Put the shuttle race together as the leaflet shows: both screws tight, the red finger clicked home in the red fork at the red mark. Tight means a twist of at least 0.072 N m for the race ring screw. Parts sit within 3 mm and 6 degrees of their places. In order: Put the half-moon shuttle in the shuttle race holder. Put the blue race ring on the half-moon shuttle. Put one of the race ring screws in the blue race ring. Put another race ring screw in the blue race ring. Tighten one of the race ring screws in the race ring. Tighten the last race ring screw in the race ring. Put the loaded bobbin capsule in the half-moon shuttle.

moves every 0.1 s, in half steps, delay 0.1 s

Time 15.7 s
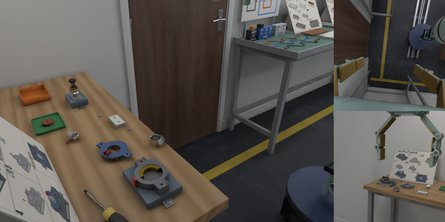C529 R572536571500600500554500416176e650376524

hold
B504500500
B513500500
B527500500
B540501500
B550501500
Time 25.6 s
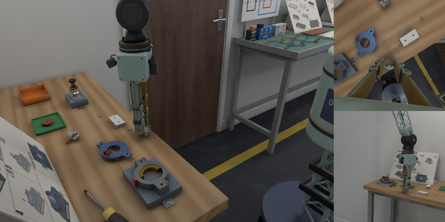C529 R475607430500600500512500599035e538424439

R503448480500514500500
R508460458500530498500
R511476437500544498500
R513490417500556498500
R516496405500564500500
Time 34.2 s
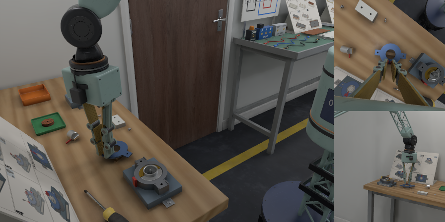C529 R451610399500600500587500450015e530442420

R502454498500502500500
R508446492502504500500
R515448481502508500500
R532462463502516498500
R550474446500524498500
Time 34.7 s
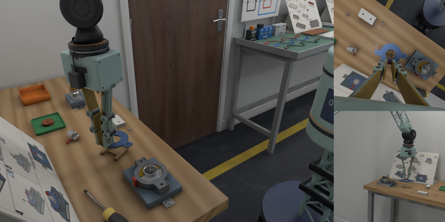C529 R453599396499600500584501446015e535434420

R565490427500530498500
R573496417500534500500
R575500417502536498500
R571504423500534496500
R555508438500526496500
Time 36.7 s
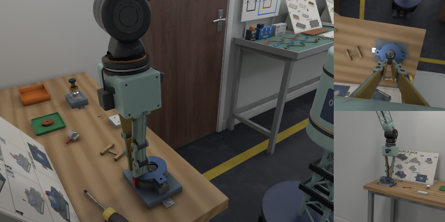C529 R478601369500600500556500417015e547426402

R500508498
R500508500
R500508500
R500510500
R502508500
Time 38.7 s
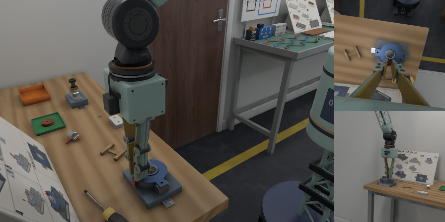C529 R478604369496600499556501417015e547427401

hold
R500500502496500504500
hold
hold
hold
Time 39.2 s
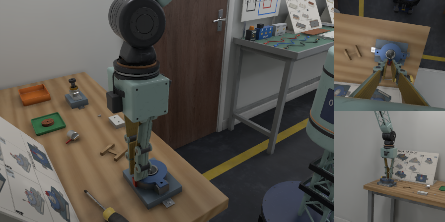C529 R478604369493600497556501417015e548425402

hold
hold
R500500500500502500511
hold
hold
hold
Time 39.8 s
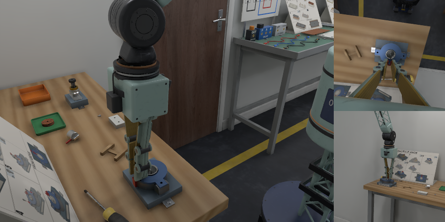C529 R478604369493600497555501417015e548425402

hold
hold
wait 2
R500494500
R500486500
R498476506500506500500
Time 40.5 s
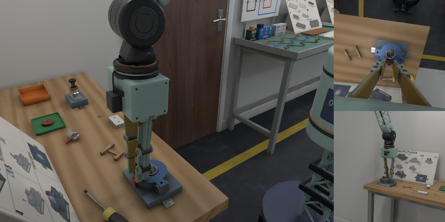C529 R478603369493600497555501417026e548425402

R497474516500516500494
R495476532500534498500
R492480548498548496500
R491490562498562496500
R489498571498572496500
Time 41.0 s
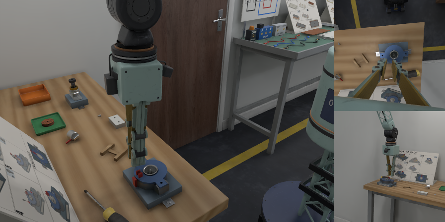C529 R477597377494600498531500405020e550421406

R487502573498576496500
R487500573498576496500
R487498573498576496500
R487500575500576498500
R487500575500576498500
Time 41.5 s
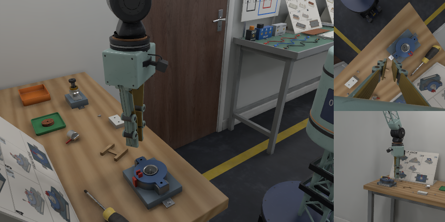C529 R474597396496600498463497407020e547420418

R489500575500574498500
R489500575500576498500
R487500575500576496500
R487500573500576496500
R487500573500576498500
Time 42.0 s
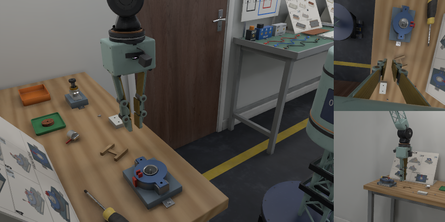C529 R470597415497600499413497451020e544419430

R489500573502576498500
R487500575502576498500
R487502573502574498500
R489502571502572498500
R490510560502562498500
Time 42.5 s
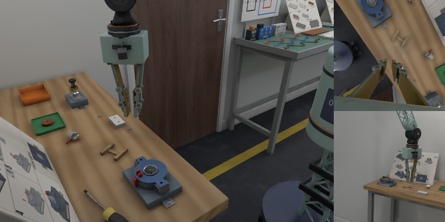C529 R467597434499600499402499518020e541420441

R492518548502550498500
R495532530502532500500
R497540518502516500500
R498544506502506502500
R500540502
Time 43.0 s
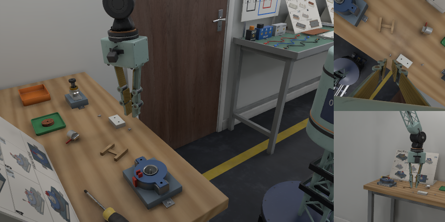C529 R466604443501600499413501549020e537425448

R502528498
R500518500
hold
hold
hold
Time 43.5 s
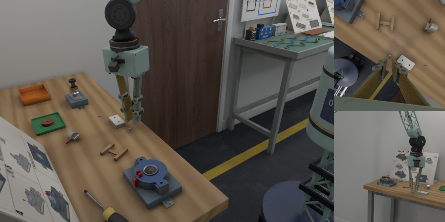C529 R466610443500600500413500549020e534429448

hold
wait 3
R496500492
R491500486
R487502475
R483502469
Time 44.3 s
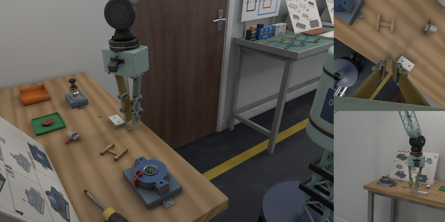C529 R465610442500600500413500549020e534429447

R483502469
R485504475
R489508484
R496514492
R500518500
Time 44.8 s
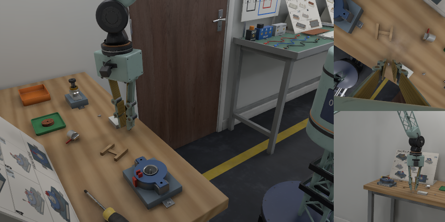C529 R461611435500600500413500549020e532432442

R500520500
R500518500
R500516500
R500510500
R500508500
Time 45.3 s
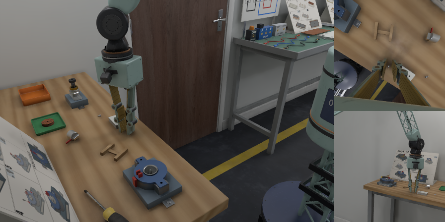C529 R461616435500600500413500549020e530436442

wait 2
R500504500500500500490
R500504500500500500490
R500504500500500500490
R500504500500500500483
hold
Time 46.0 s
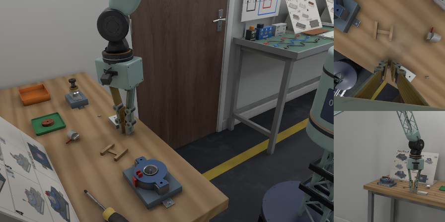C529 R461616435500600500413500549010e530436442

hold
hold
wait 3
R500494500
R500486500
R502470500
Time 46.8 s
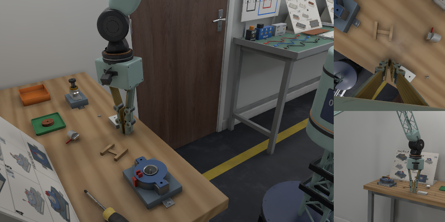C529 R461616435500600500413500549007e530436442

R502456500
R502444498500500498500
R502444496498500494500
R503452484491494486500
R509464472483490481500
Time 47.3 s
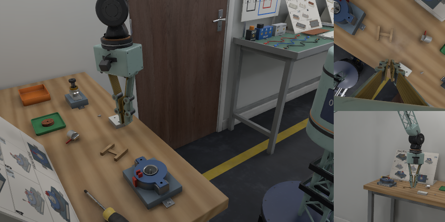C529 R461605434500600500413500549007e535428443

R516480455471484473500
R522492443459480468500
R523500435447478470500
R523500433437480475500
R525500431429484485500
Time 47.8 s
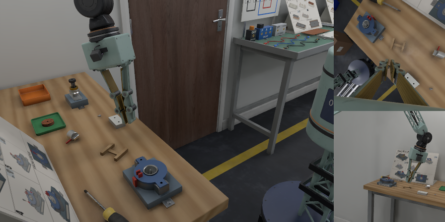C529 R466599423522595478410529532007e530435447

R523500433426488495500
R523500433424494505500
R523498435424498513500
R521500435429504523500
R520500439433510529500
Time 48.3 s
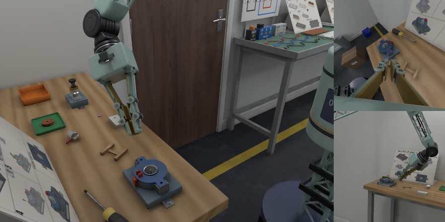C529 R473599405530569434408539500007e522449460

R520502443441516534500
R518504447448520538500
R516508455459520536500
R511516466469518531500
R507518480481512521500
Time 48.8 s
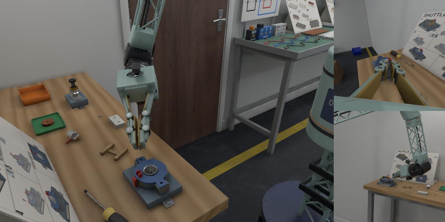C529 R477599391504537407400509499007e518459467

R504518492
R502512498496500502500
hold
hold
hold
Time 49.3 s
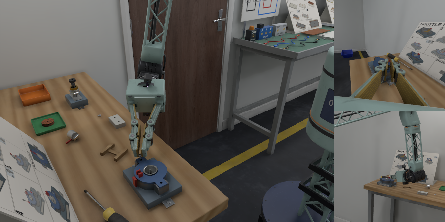C529 R478603388497528404400500504007e515466467

hold
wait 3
R500502502
R502504502
R502508502
R502510500
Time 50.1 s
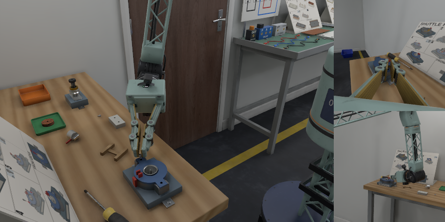C529 R478603388497528404400500504007e515466467

R500510500
R500508500
hold
hold
hold
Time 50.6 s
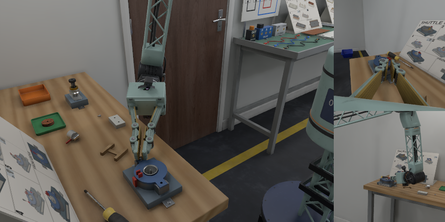C529 R479605388497528404400500503008e514468467

R500498500500500500510
hold
hold
hold
hold
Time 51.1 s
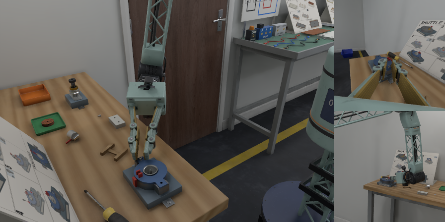C529 R479605388496528404400500504018e514468467

hold
R500494500
R500486502
R494474508502496502500
R489468516506490506503
R475470535512480511500
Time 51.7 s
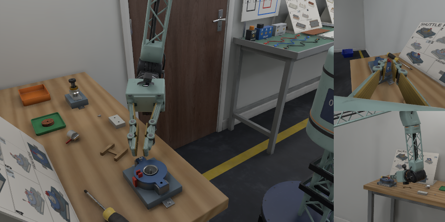C529 R478601389498529404400499502018e515465468

R462478554517470517500
R447488574523460525500
R439496585529452531500
R434500591533450535500
R432504593535452535500
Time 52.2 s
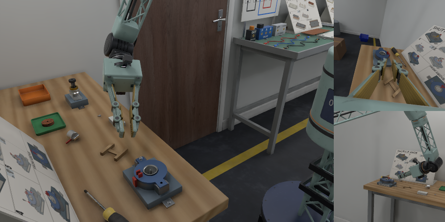C529 R466597406519547414407481469021e517461472

R432504593538454536500
R432504593538454538500
R432502593540454538500
R432504593542454540500
R432502591542454540500
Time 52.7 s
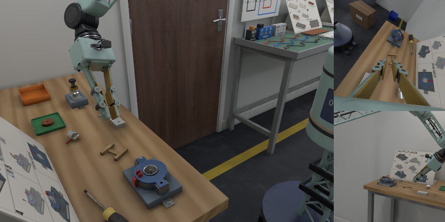C529 R449598431530577444437472428021e517461470

R434502591544454540500
R432504595546456542500
R434502591546458542500
R439506583542462538500
R447516568537466532500
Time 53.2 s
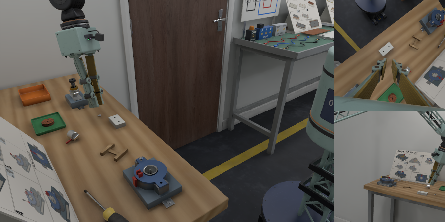C529 R432598454514597482478485404021e519454465

R464528548529476525500
R479536527521486517500
R491542512512494509500
R498542502
R502530498
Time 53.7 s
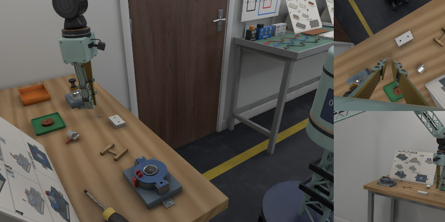C529 R424606463501600499494499400021e520453462

R502520498
R500510500
hold
hold
hold
hold
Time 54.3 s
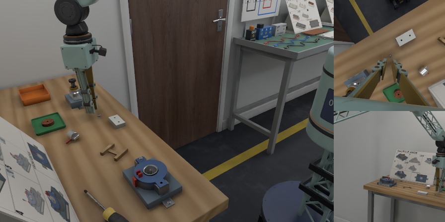C529 R424610463500600500494500400021e519455461

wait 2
R506502500500502500500
R514506497500506500500
R524510497500510500500
R532514495500512500500
R536518495500514500500
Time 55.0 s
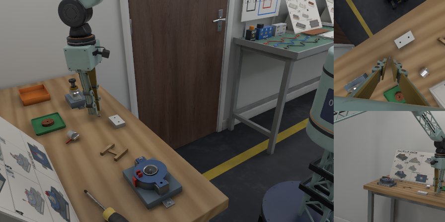C529 R428612463500600500489500401021e520454461

R532518495500512500500
R524518497500508500500
R514514499500506498500
R506510500
R500508500
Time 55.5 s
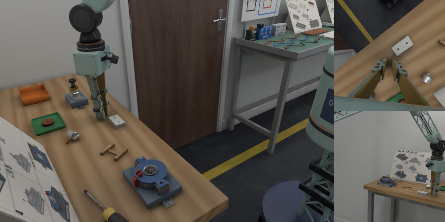C529 R434616462500600500481500402021e521451460

hold
hold
R500504500500500500490
R500504500500500500490
R500504500500500500490
R500502500500500500495
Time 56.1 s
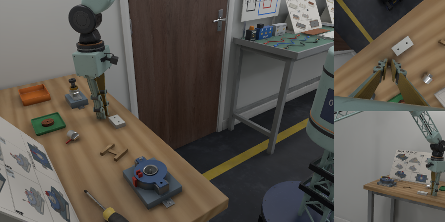C529 R434616462500600500481500402011e521451460

R500502500500500500495
hold
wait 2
R500494500
R500484500
R500468500
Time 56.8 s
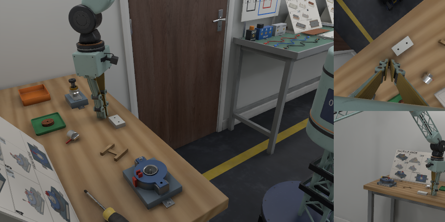C529 R434616462500600500481500402008e521451460

R500454500
R500442498
R502436496498500498500
R509442486494504492500
R517452471487508487500
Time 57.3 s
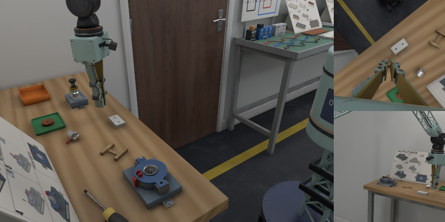C529 R435603461500600499481499402008e525443460

R532470449477516477500
R547484426467524469500
R556496410458530462500
R564498397454534460500
R564500395452538458500
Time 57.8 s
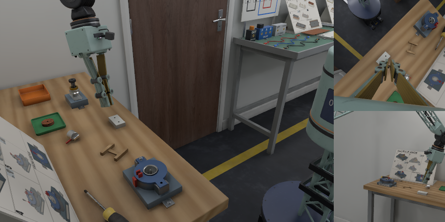C529 R445596444519595475460484410008e524445462

R566500395450538460500
R564500397450540460500
R564498397452542462500
R564498395454544464500
R564498395457546468500
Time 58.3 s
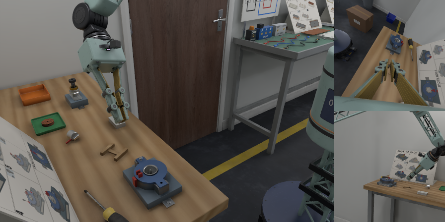C529 R462596418530570436426475438008e520453466

R564498397459550470500
R562498399463550470500
R562500399465552471500
R560500399469552475500
R560500403475552479500
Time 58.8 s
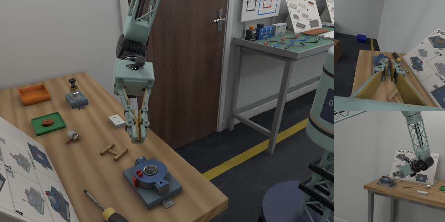C529 R478596391509541409403484483008e520454466

R558500408479550481500
R553506416483546483500
R545516426487540485500
R534526449494528490500
R523532469496516494500
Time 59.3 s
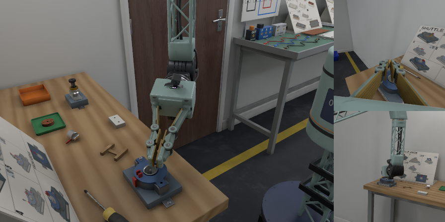C529 R491597369476529407403499525008e519454450

R509530488
R502522494
R500510500
R500504502500500500500
hold
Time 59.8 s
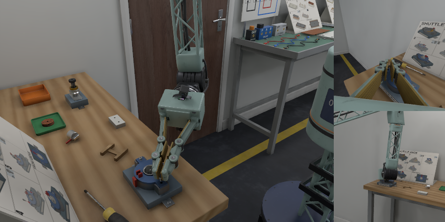C529 R493603367472528408404500529008e517461444

hold
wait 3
R500502500
R502504500
R502506500
R502508500
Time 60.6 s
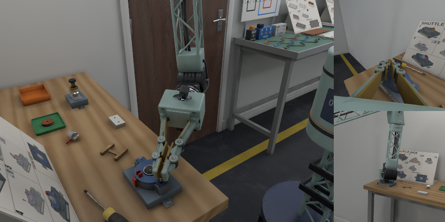C529 R493603367472528408404500530008e517461444

R500510500
R500510500
R500506500
hold
hold
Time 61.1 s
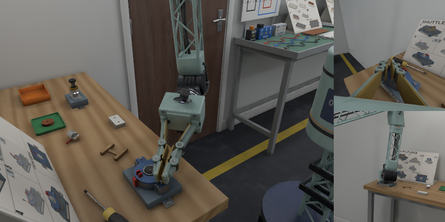C529 R494605367472528408404500529008e516463444

R500502500500500500510
hold
hold
hold
hold
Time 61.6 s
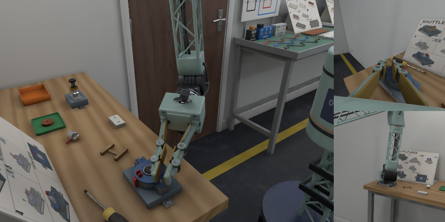C529 R494605367472528408404500530018e516464444

hold
R500492500
R500484500
R500474500502496504500
R500468500504492508496
R500468500507482516500
R500474498509472526500
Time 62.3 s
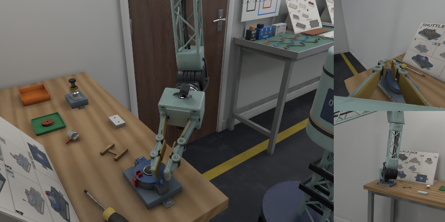C529 R494601367473529408404497527018e518459445

R498486498511460536500
R500496498514452543500
R500500498514450547500
R502500498512450550500
R502500498510448550500
